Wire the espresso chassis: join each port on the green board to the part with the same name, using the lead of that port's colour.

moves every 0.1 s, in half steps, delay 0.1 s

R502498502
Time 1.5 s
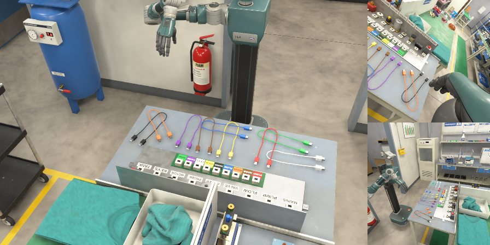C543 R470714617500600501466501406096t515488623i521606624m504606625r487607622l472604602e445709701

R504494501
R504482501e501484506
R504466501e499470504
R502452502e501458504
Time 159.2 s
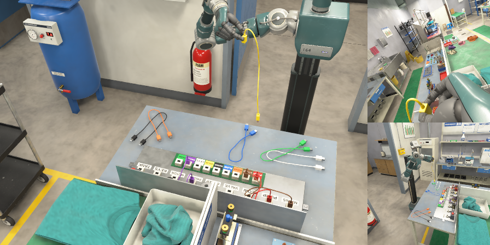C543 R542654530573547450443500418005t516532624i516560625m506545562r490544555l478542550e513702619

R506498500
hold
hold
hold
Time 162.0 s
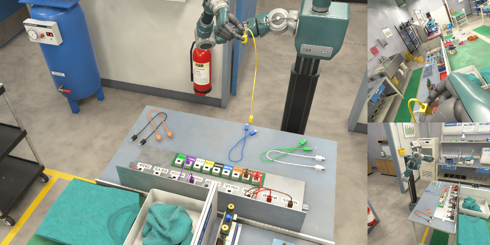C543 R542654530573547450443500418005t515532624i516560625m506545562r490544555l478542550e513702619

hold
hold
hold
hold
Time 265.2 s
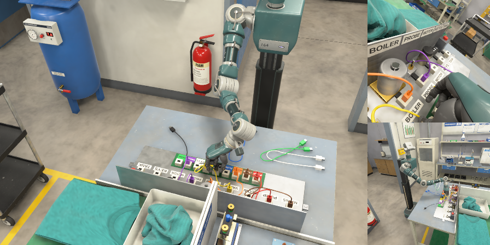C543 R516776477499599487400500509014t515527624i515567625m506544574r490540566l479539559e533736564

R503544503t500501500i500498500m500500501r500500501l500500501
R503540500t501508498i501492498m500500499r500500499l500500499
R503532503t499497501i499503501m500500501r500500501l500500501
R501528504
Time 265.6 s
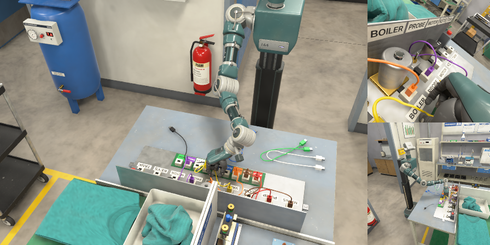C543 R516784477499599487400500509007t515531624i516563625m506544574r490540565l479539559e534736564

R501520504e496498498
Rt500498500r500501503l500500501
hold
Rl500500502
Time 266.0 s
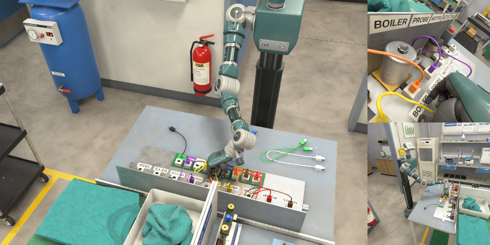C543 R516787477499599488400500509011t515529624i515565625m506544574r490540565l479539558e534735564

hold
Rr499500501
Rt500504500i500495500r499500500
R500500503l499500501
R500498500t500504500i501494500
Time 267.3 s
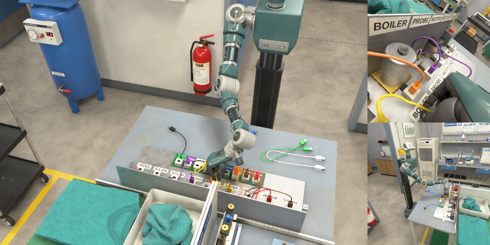C543 R516787476499599488400500509000t515537625i517552626m506544574r490540566l479539559e534735563

R490498504t500507500
R484498504t500508499
R477498502t500507497i500494498r500500499
R476496500t501512495i502488495m500500497r500500497l501501499
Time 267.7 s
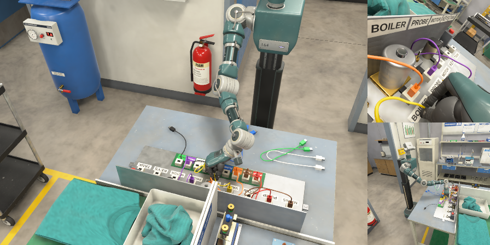C543 R514787476499599488400500509000t515540626i517553626m506544574r490540566l478539559e533735564

R476494498t502517493i503482493l501501497
R482494498t501517494m500500497r500500497
R487496498m500500497r500500497l501500498
R494496500i503485494m500500497r500500497l500500498
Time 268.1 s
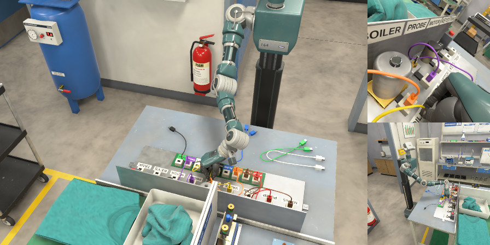C543 R509786476499599488400500509000t515540625i517550625m506544571r490540563l479540556e530734563

Rm500500497r500500497l500500498
Rm500500497r500501497l500500498
Rt501518494m500500497r500501497l500501498
Rt501516494i503486494
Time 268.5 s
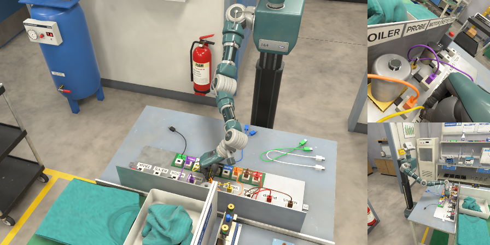C543 R508786475499599488400500509000t515540625i517550625m506544567r490540559l479540554e530733563

Rt500505497i500497498m500500502r500500502l501500501
Rt500491499i498512500m500500506r500500502l501498503
Rt499484499i497519500m500499507r500499506l500499506
Rt500482500i498521500m500500506
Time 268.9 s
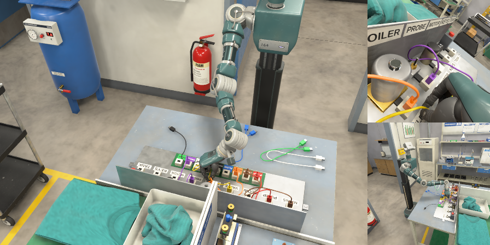C543 R508786475499599487400500509000t515536624i516555625m506544570r490541560l479539555e530733563

Rt500490500i499512500m500500502r500500504l500500504
Rt500497500i499504500m500500501r500500502l501500504
R501498501r500500502
R501496501i500499500r500500501
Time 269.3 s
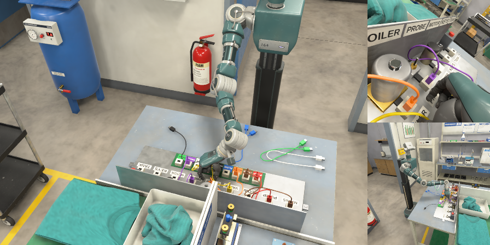C543 R508786475499599487400500509020t515523624i515571625m506543574r490540565l479539560e530733563

R501486501
R504472504497500500500
R508458512487504501500
R516450520477510502500
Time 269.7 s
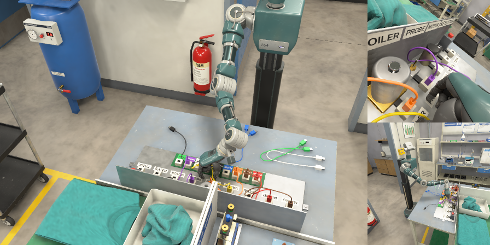C543 R509783475499599487400500509019t515523624i515571625m506543574r490540566l479539561e530733564

R524448532469514504500l500500499
R529454541460516507500
R533468548454518509500l500500498e492556565
R533482551453520511500l500500499e499554566
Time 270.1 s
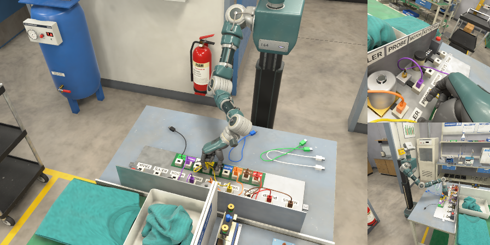C543 R512773480494594467402500517019t515523624i515571625m506543574r490540566l479539561e527743573

R531500545454520512500e506548563
R524516538461518511500
R517522528474512507500
R510520520486506505500
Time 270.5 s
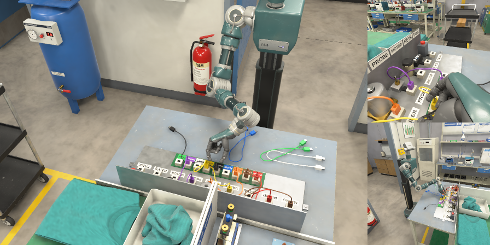C543 R517772488481578441405500530019t515523624i515571625m506543574r490540566l479539560e527753586

R507516513
R505510509
hold
hold
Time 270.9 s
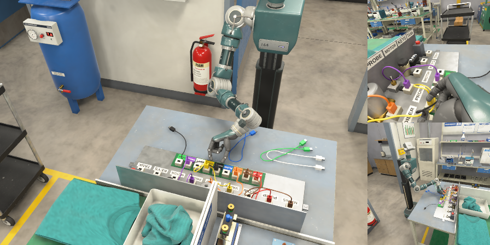C543 R518775491478574437406500533019t515523624i515571625m506543574r490540566l479539560e528755590

hold
R500500494t500504500i500496500
R498500489t500502500i500499500
R498498491t500506499i500494499m500500499r500500499l500500499
R500498497t500499500i500499500m500501500r500501500l501500500
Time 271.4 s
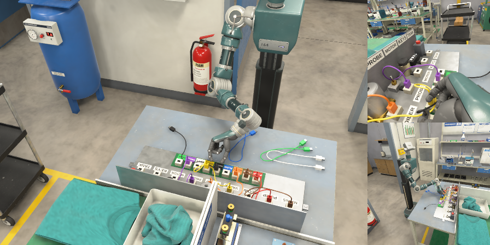C543 R518775490478574437406500533015t515526624i515569625m506543574r490540566l479539560e529755589

Rt500505499i500495499r500500499l500500499
Rt500500501i500500501r500500501l500500501
Rt500503500i500497500r499500500l500501500
Rt500507498i501492498m500500498r500500498l500501498
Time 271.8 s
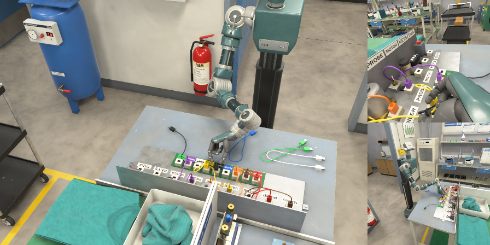C543 R518775489478574437406500533012t515528624i515566625m507544574r490540566l479539560e529755589

R503506500t500499500i500501500m500500501r500500501l501500500
R501512501m500500501r500500501l500499501
R501516501501500499500i499505501
R501514501503500500500
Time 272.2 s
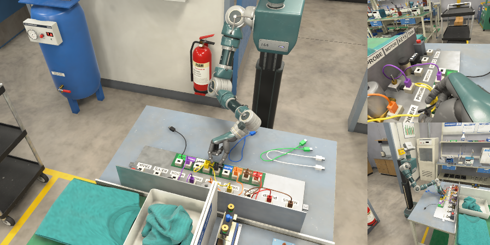C543 R518777489478574437406500533011t515529624i516566625m507544574r490540566l479539560e529755589

R503510500
hold
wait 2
Rt500505500i500496500
hold
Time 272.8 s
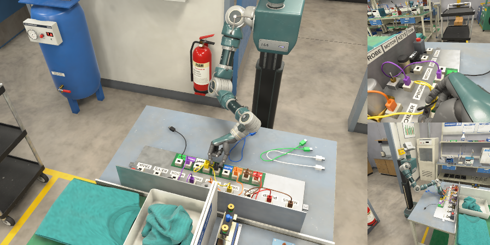C543 R518779489478575438406499533012t515527624i515566625m507544574r490540566l478539560e529755589

Rt500505500i500496500
Rt500504500i501496500
Rt500504500i501496500
Rt500504500i501496500
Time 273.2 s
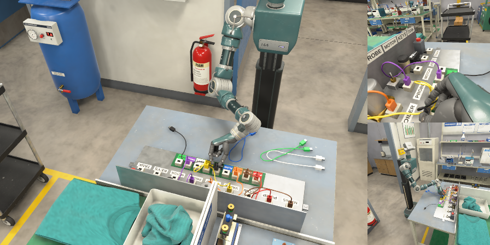C543 R518779489478575438406499533005t515533624i515561625m507544574r490540566l478539560e529755589

Rt500504500i500496500
Rt500504500i500496500
Rt500504500i500496500
Rt499500500i500496500
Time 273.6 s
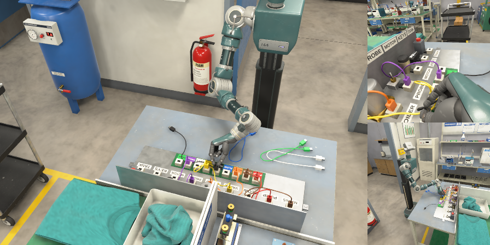C543 R518779489478575438406499533000t515537625i516556625m507544574r490540566l478539560e529755589

Rt499502499i500499499
Rt500507498i501493498m500500499r500500499l501500499
Rt500509498m500500497r500500497l501500497
Ri501493498
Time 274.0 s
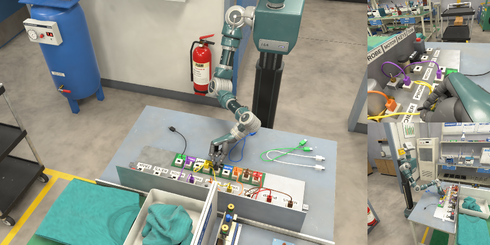C543 R518779489478575438406499533000t515538624i516555625m507544574r490540566l478539560e529755589

Rm500500497r500500497l501500497
Rt500508497i501492497m500500497r500500497l501500497
Rm500500497
Rm500500497r500500497l500501498
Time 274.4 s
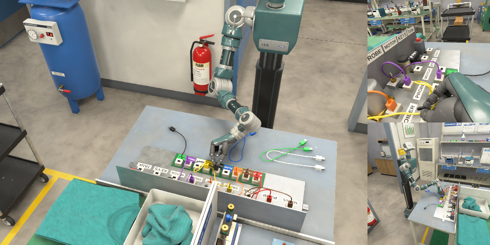C543 R518779489478575438406499533000t515539625i516554625m507544569r490540561l479539555e529755589

hold
R503504503i501493498m500500497r500501498l500501499
R503512503
R504520504
R504526504t500510497i501491497m500500499r500501499l500501499
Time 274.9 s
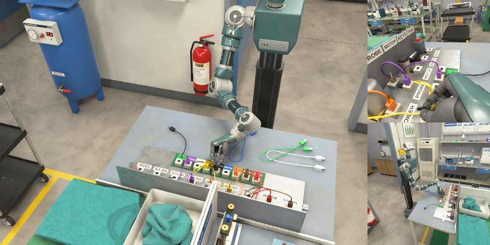C543 R518779489477575437406499533000t516539624i516554626m507544566r490541559l479540554e529755589

R506530503t500511497i502490497m500501498r500501498l500501498
R506532503t499512496i502488495
R505534506t498514496i502487495m500500498r500501498l500501498
R504538507t498516494i502485494m500500499
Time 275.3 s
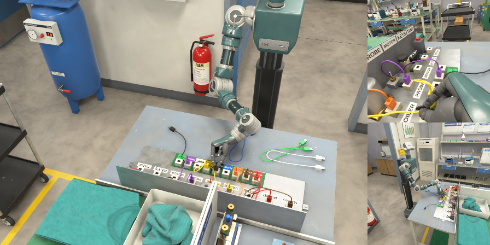C543 R518781489477573436406499533000t518539625i517554626m507545564r490542557l478541552e530756590

R504542507m500500499r499501499
R505546506r499501499
R505546506
R507546507e498504507
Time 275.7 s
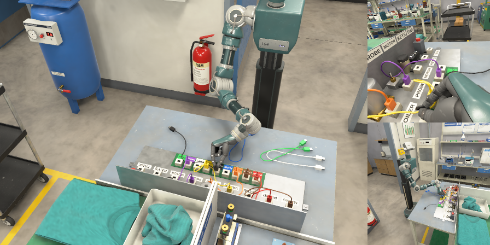C543 R518781490476572435406499533000t519539625i518554626m507545563r490543556l478542551e530756590

hold
hold
R504518504
R503494500
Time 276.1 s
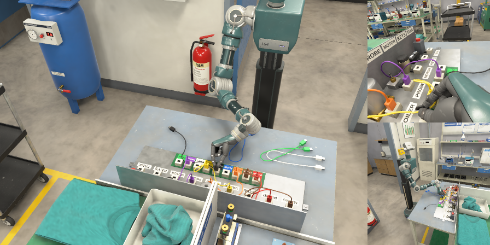C543 R518781490476572435406499533000t520539625i518554626m507545563r490543556l478542551e529756590

R501484499
R503478500
R504480504t499514495i502487495
R504484504t501515495i502486495
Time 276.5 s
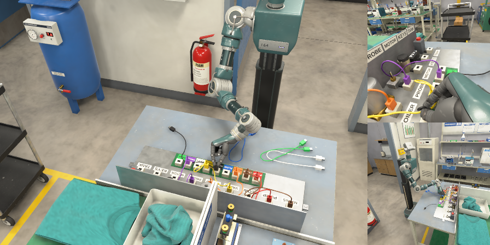C543 R518779489478575438406499533000t514539624i517553625m507545563r490543556l478542551e529755589

Ri502486494
Rt502514495i502488495
Rt502508498i501493498m500500501r500500501l501499501
R503498503m500499503r500499502l501499502
Rt502509497i501492497r500499503l501499503
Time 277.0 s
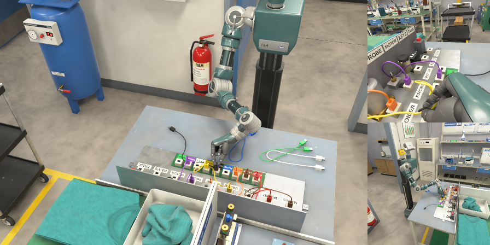C543 R518779489478575438406499533000t513540625i516554626m507545563r490542556l478541551e529755589

R503498503500500500500t503511496i502490496
Rt503513496i502489496l500500501
Rt503514496i502488496r500500499l500500499
Rt503515495i502487495m500500499r500501499
R501498501t503516494i502485494r500501498
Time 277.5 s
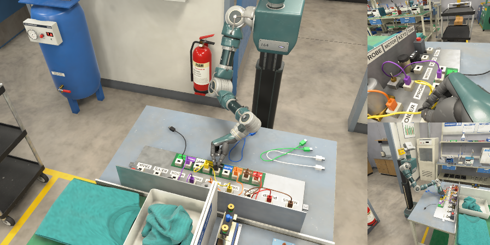C543 R518779489478575438406500533000t513540625i517554626m507544566r490542558l478541553e529755589

Rt503517494i503484494m500501498l500501499
Rm500501498r500501498l500501499
Rl500501499
hold
Rm500500499
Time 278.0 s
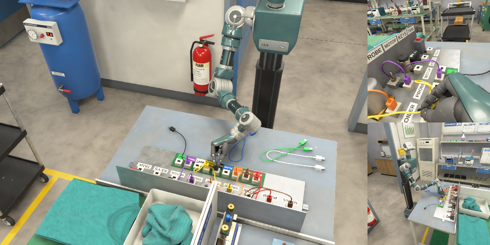C543 R518779489478575438406500533000t515540625i520552626m507545563r490543556l478542552e530755589

Rt501515494i499487494m499500500
Rt500504497i497497497m500499504r500499502l501498502
Rt500491499i496510499m500500507r500498507l501497504
Rt501486500i497516500m500499510r500498508l501498507
Rt501485501i497517501m500498505
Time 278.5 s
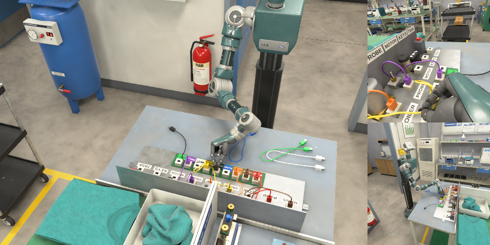C543 R518779489478575438406500533000t514539624i517554625m506544567r490542559l478540553e529755589

Rt500491501i498510501m500499504r500499503
Rt500497500i499503500r500500502l500500502
Ri500499500r500500502
R504488504r500500501
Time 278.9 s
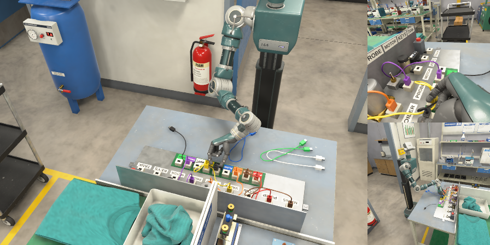C543 R518779489478575438406499533016t515525625i515569626m507543573r490540565l479539559e529755589

R505462512
R497434527
R485410546
R469406567500494500500e446498536
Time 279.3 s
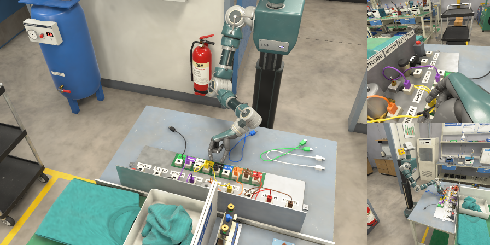C543 R518772491478575438406500533015t515525624i515568626m507543574r490540566l478539560e528755589

R454420583501480499500e421498565
R438442595507462499500t500496500i500504500e398494596
R428460602518446499500e383480621
R422476601528436501500e378456634
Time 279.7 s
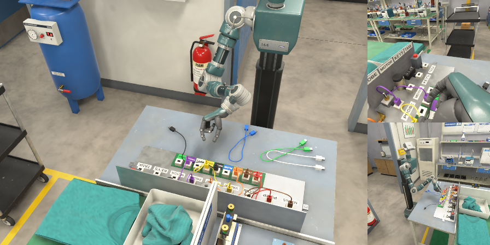C543 R509756507487577437402500520016t515525624i515569626m507543574r490540566l478539560e514755602

R422492599535436503500e383432635
R427506595539438507500e394414627
R430518592545442513500
R433532589549446518500
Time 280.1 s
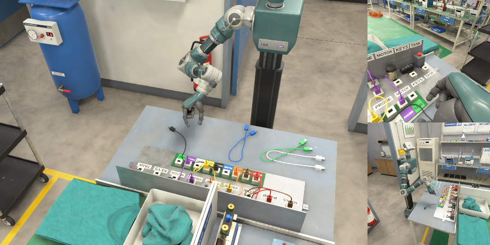C543 R493754528510589456403499476021t515522624i515572626m507543574r490540566l478539560e490743629

R434544585550450525500
R437560579548454529500
R445576573547456533500
R455584560541464533500
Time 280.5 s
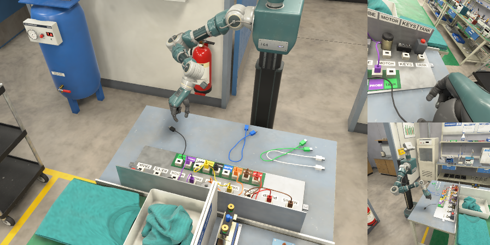C543 R478765549502600496420500440021t515521624i515572626m507543574r490540566l478539560e477721648

R470582541530474527500
R483572523516484518500
R494554511508492509500
R500532506
